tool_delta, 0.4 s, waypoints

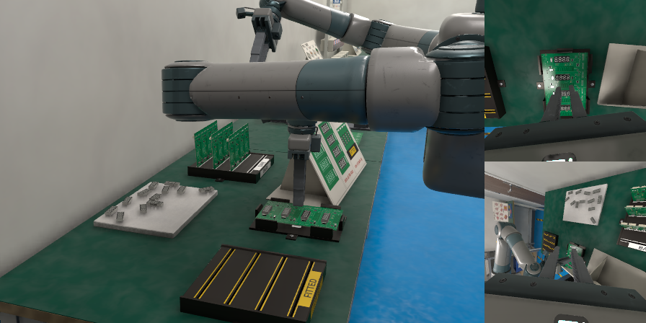R 34 179 1361, -22 71 -67, 22 71 67, 30. L 139 450 1119, 1 100 0, 20 0 98, 20. Base. Camera 516, 0 30 95, 100 -1 0

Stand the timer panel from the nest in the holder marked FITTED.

R500500500 L506501499500501513500 B500500500
